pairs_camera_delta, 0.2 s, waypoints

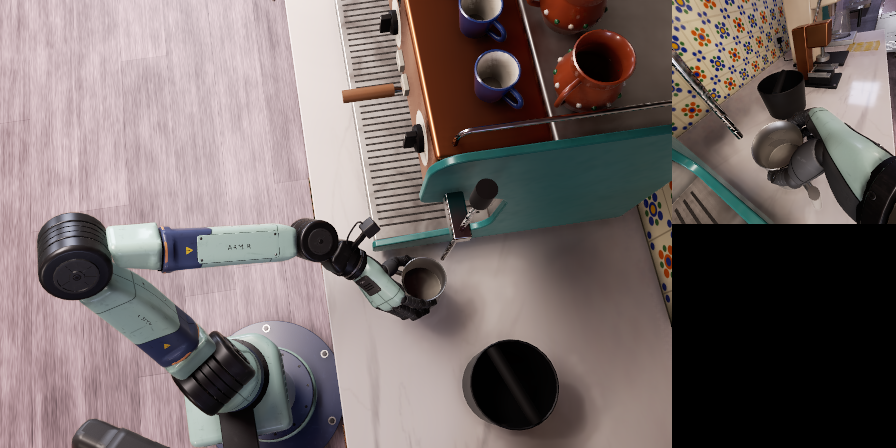R 157 106 1200, 73 -8 68, 35 90 -26, 69, tips 14 10 125, 20 94 126, 4 94 125, -13 90 122, -28 92 108. Camera 1296, -2 -28 -96

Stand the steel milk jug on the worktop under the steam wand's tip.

position x=+19 y=-11 z=+5 rotation rx=-0.1 ry=-1.0 rz=-5.4 grip=-15 thumb thumb_x=+3 thumb_y=+33 thumb_z=-6 index index_x=+0 index_y=-13 index_z=+1 middle middle_x=+1 middle_y=-14 middle_z=-1 ring ring_x=+0 ring_y=-3 ring_z=+0
